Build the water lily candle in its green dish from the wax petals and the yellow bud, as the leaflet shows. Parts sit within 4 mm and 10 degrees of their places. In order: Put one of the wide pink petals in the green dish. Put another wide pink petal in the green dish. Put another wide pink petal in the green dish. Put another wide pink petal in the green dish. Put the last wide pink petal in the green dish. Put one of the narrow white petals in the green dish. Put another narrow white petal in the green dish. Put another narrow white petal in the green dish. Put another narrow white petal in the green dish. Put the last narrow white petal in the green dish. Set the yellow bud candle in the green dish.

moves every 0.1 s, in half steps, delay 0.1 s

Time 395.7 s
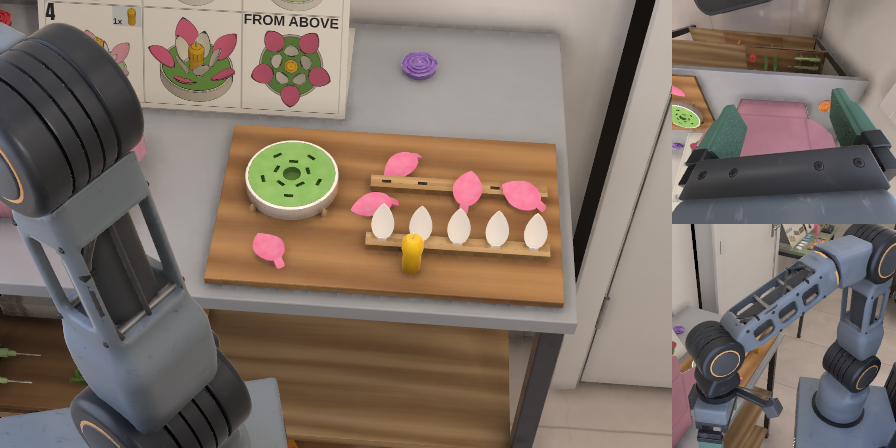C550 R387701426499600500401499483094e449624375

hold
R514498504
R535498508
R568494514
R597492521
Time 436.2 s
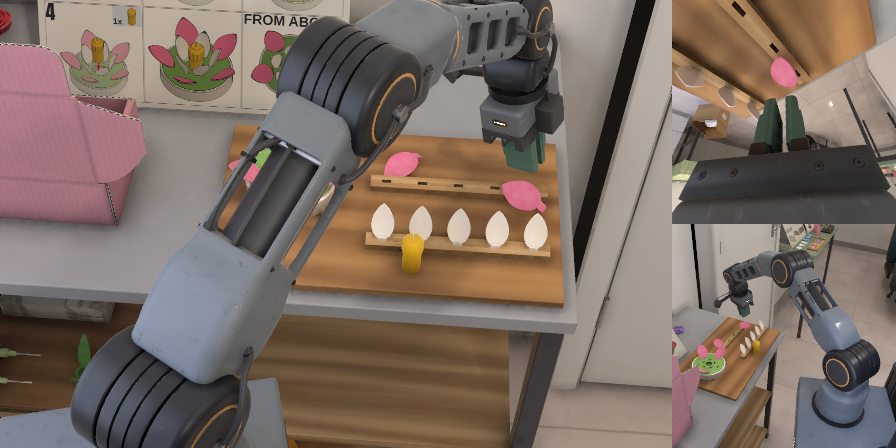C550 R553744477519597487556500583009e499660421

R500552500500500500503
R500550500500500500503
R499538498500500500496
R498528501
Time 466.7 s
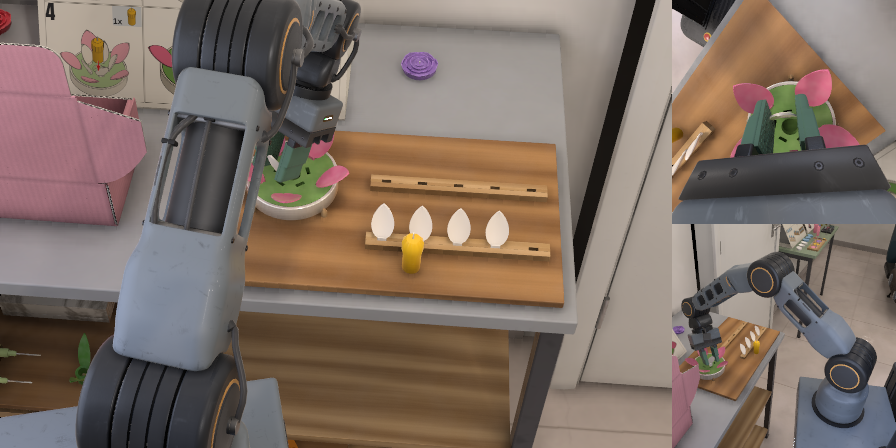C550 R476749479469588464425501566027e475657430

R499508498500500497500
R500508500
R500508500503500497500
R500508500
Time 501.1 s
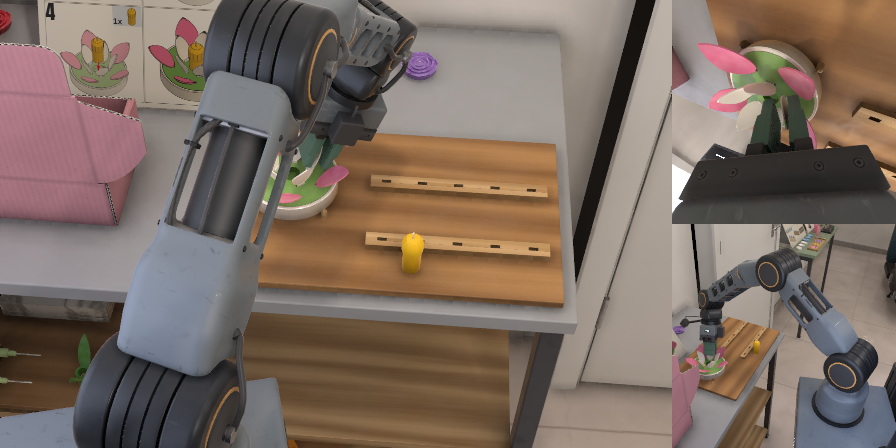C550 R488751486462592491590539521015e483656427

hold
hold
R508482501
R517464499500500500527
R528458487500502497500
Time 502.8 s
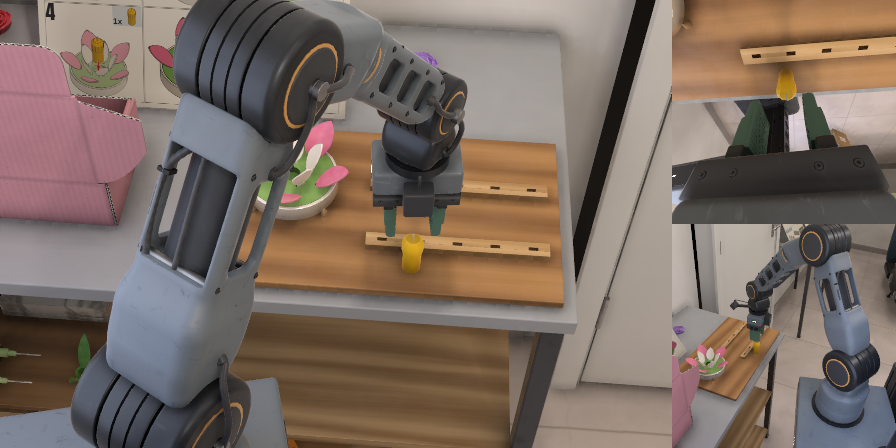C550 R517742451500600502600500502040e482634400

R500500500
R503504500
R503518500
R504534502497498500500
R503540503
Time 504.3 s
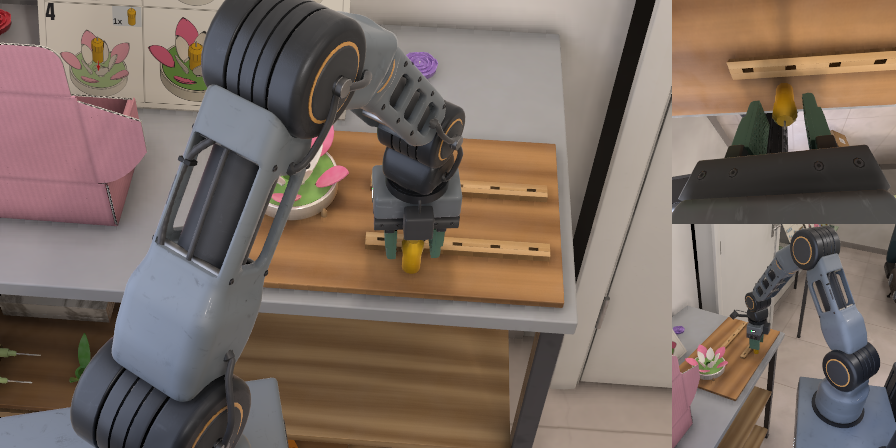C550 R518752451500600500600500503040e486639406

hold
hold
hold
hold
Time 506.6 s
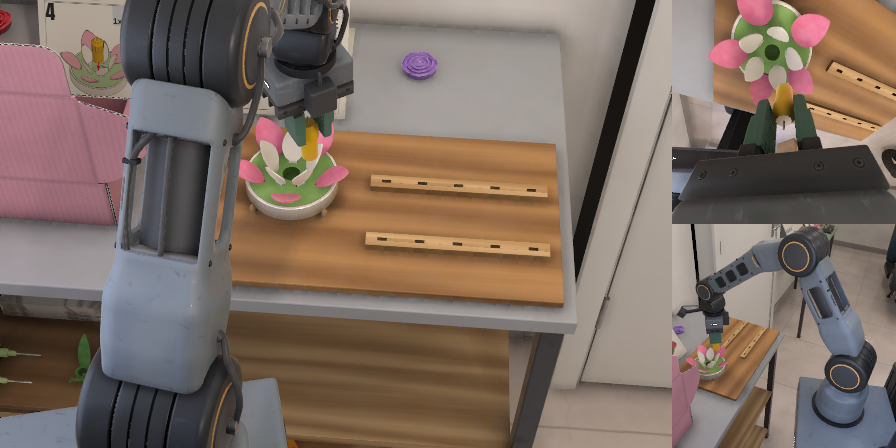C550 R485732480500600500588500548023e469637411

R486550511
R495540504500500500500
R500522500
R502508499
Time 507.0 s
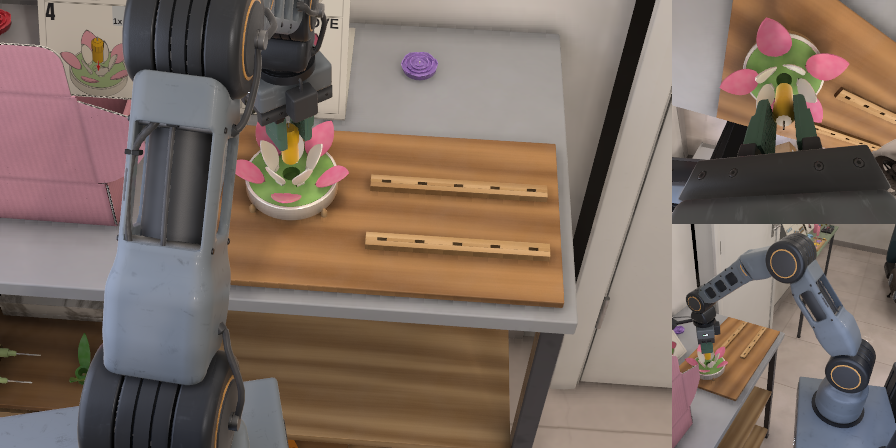C550 R481741484500600500586500551023e469641417

hold
R500500500
hold
R500504500
R499510498
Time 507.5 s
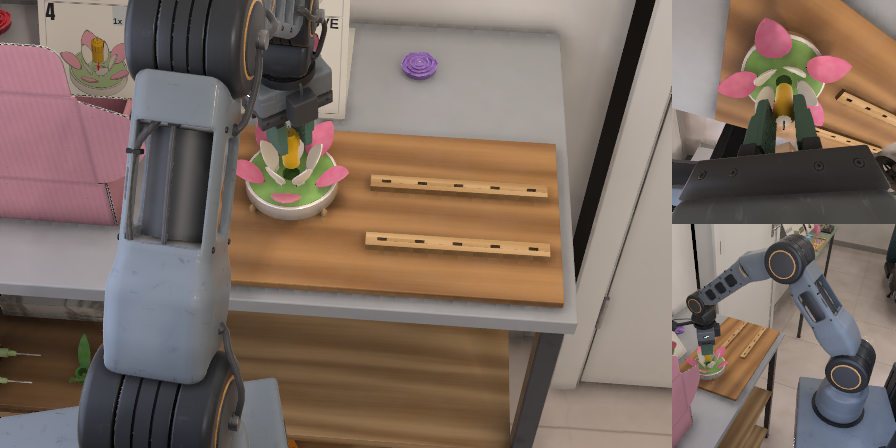C550 R481742484500600500586500551023e469642417

R499512498
R500512500
R500512500
R500512500
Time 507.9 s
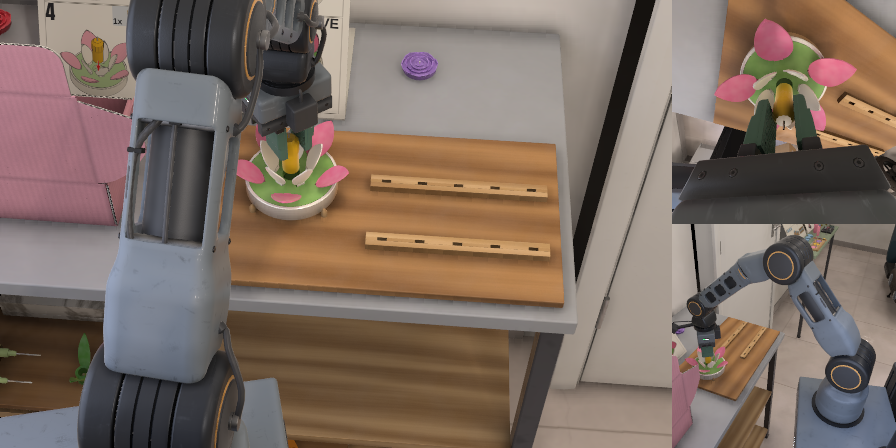C550 R481744484500600500586500551023e469643418

R499510498
R500508500
R500506500
R500506500
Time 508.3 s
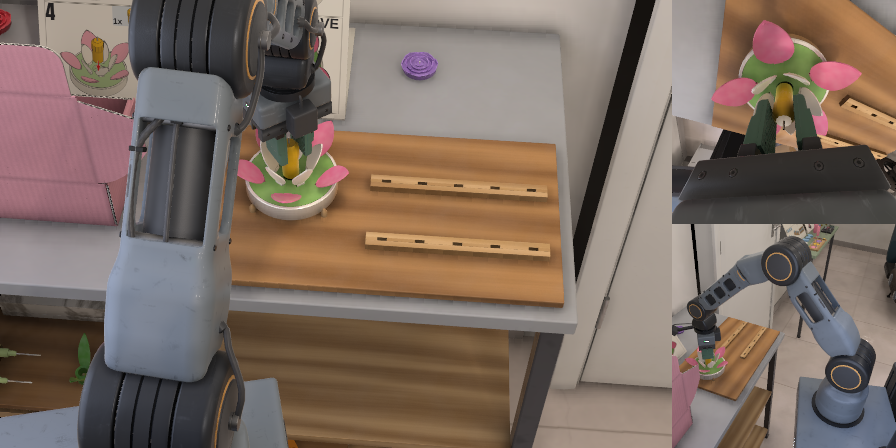C550 R481746484500600500586500551023e469644419

R500506500
R500508500
R500508500
R500508500
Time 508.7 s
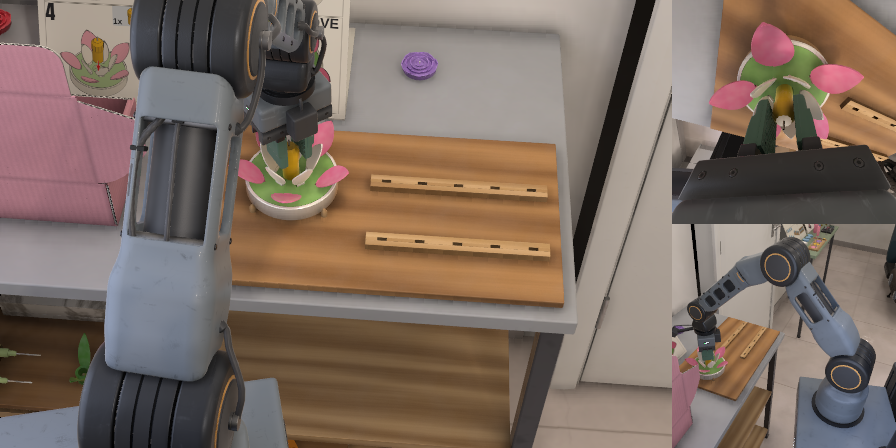C550 R481748484500600500586500551023e469644420

R500506500
hold
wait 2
R500500500500500500510
R500500500500500500508
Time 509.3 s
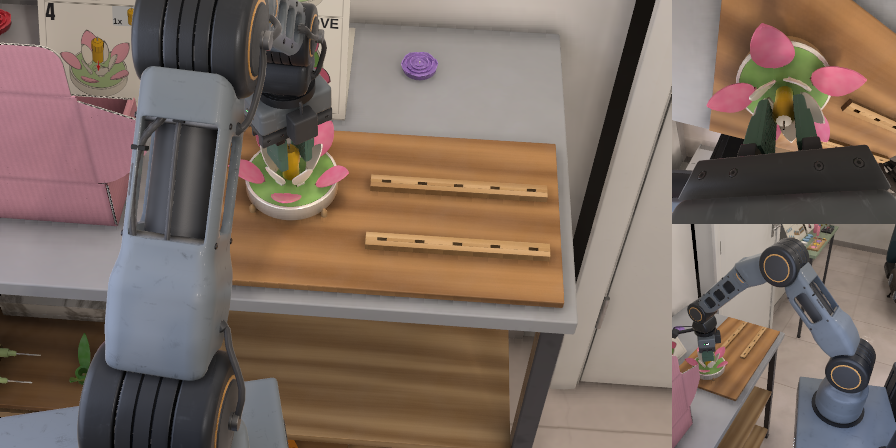C550 R481749484500600500586500551023e469645420

hold
hold
hold
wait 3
R500482500
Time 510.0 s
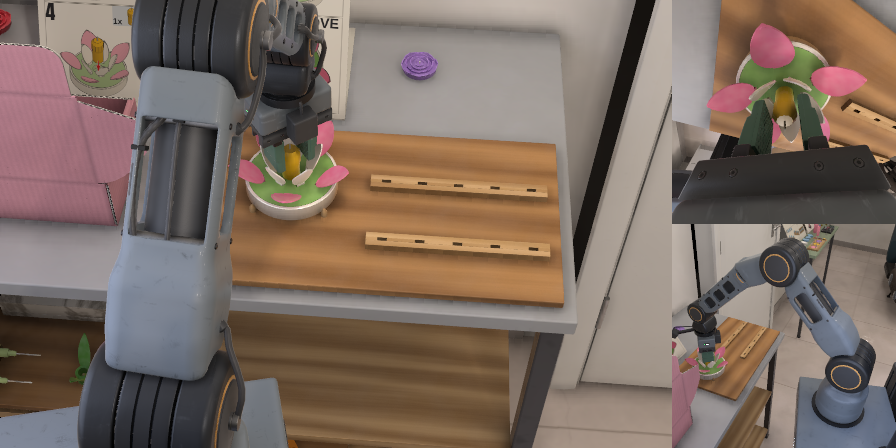C550 R481749484500600500586500551031e469645420

R500462500
R502440499
R506424498500500500540
R519404492500500500540
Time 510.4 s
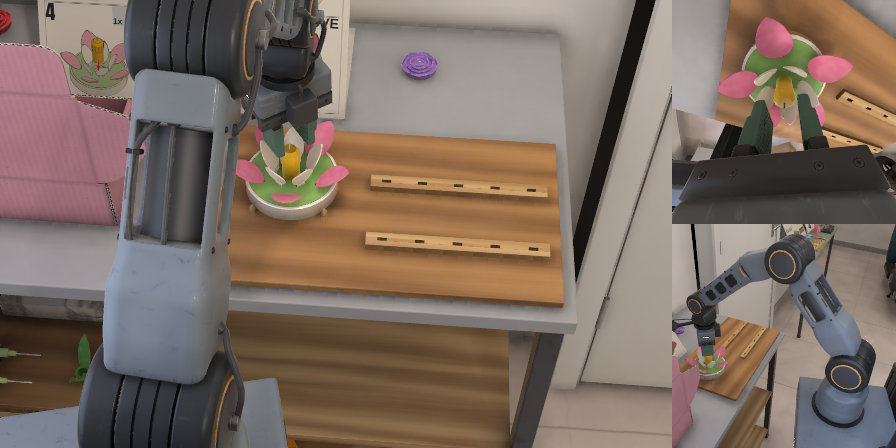C550 R481742484500600500586500551031e469642417

R533392486500500500540
R550392479500500500540
R561406473498500501540
R567428471498500501540
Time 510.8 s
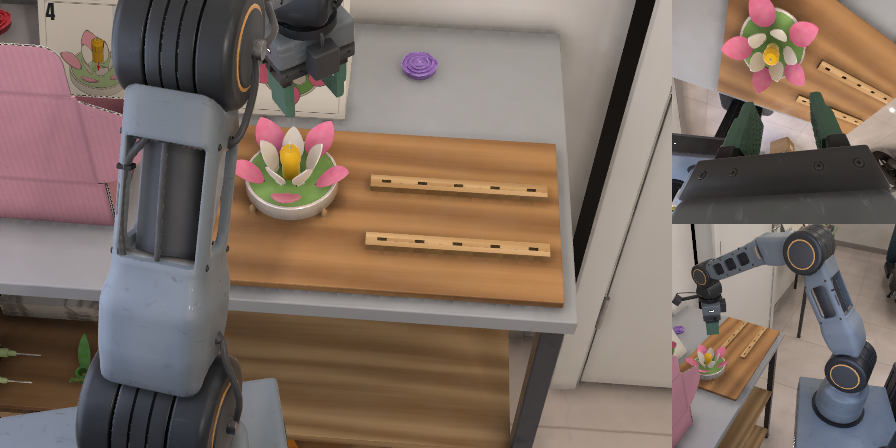C550 R489718480500600501586500551058e469635407

R564450471
R552474475
R538488484
R519498492
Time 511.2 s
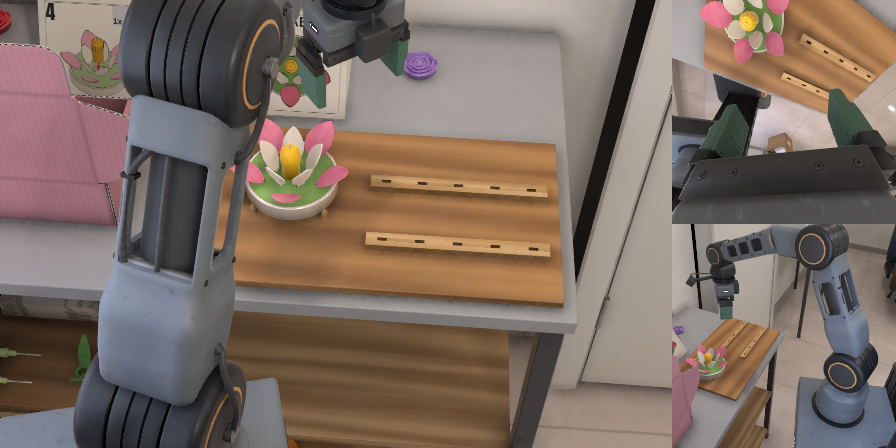C550 R501709475499600500586500551094e472632401

R506500498
hold
hold
hold
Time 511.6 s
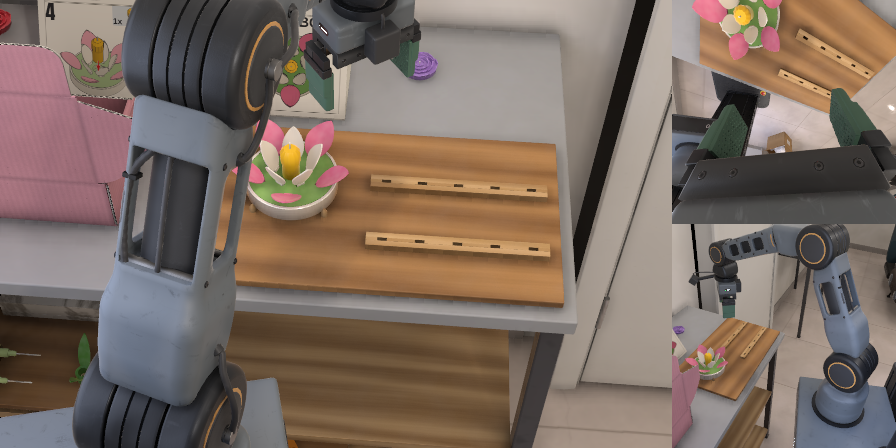C550 R502709474500600500586500551094e473632400

hold
hold
hold
hold
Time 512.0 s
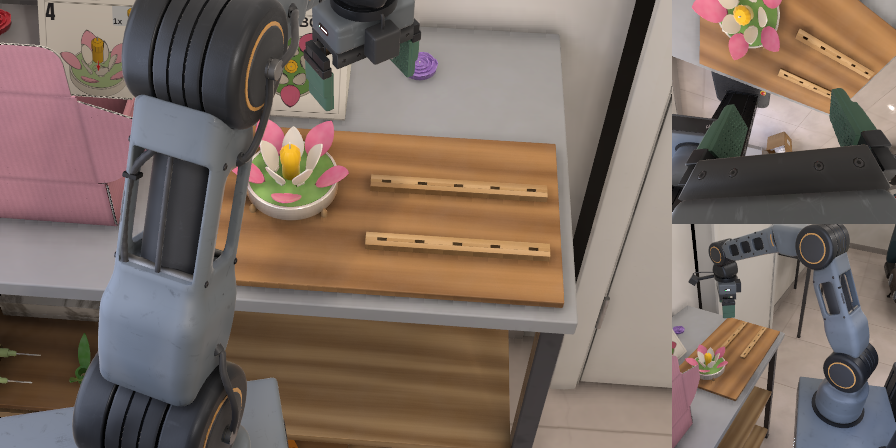C550 R502709474500600500586500551094e473632400

done
